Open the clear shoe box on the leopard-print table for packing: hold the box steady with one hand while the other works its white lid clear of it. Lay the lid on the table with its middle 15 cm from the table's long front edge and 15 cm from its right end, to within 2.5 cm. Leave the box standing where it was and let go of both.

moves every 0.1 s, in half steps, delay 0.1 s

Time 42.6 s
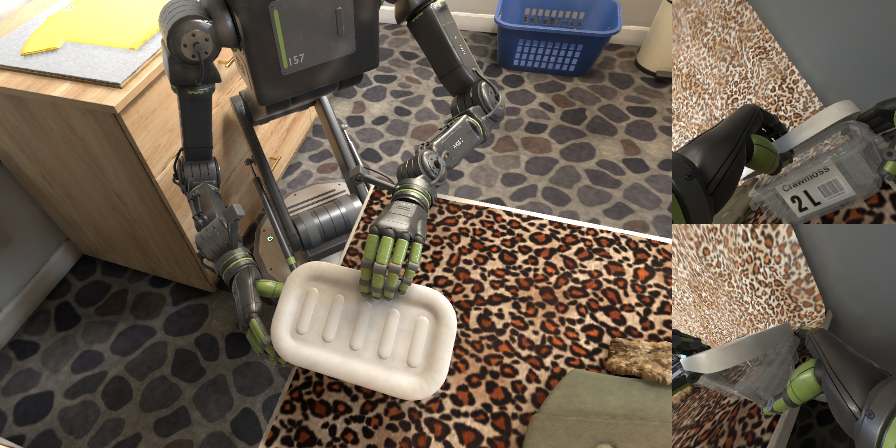C551 R474661329590530469473483405096t515490624i521617617m504593626r488600622l472599605e409674433 L502642332469554422520584551012t516464622i521437625m504436624r488434621l472436609e564650442

L500492496476498508500t500492498i500509498m500504499r500501500l500501500
L499488493480498508500i499509497m500504499r500502500l500502500
L498488490483500507500m500504499
L497486487486500506500t500493498i499509497m501504499l501502500
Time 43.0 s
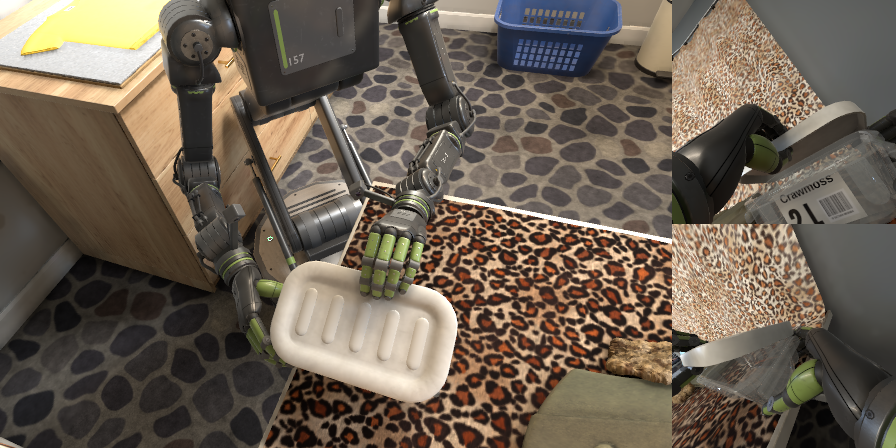C551 R474661329590530469473483405096t515490624i521617617m504593626r488600622l472599605e409674433 L501640330466538414514592536006t515461621i521440624m504439624r488436621l472438609e551660446

L495484487488500505500i500507498r500501500
L494482486491500505500r500501500l501502500
L492480485491500505500i500506499m500502500
L491474482489500504500r500501500l500502499
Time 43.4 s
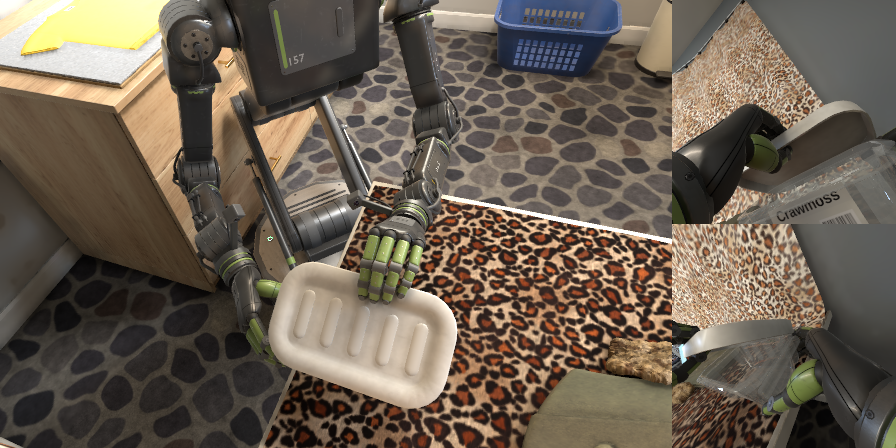C551 R474661329590530469473483405096t515491624i521617617m504593626r488600622l472599605e409674433 L500636326465530411510596528002t515460621i521443624m505441623r488438621l473439610e543661445

L493468483489500504500t501493498r500501500
L497460487492500503500t501492498i500507497m500502499l500501500e495486479
L498454495497498501500r500501500e514482480
L501448503508500497500t500491497i500508497m500503499e535478484
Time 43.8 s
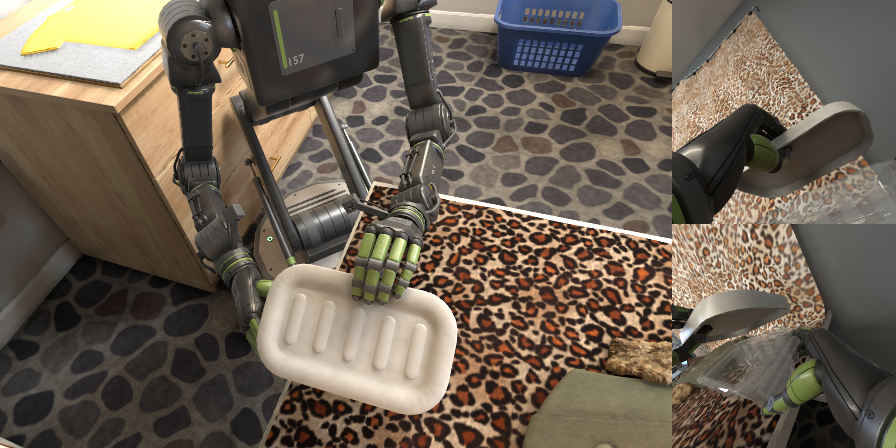C551 R474661329590530469473483405096t515491624i521617617m504593626r488600622l472599605e409674433 L498629322464523409508597522002t515460622i521443624m505442623r488439621l472440609e539659440

L504454511513500495500r500501500e546476487
L505472509r500501500l500502500e532484494
L502490505503500499500e510494498
Lr500501500
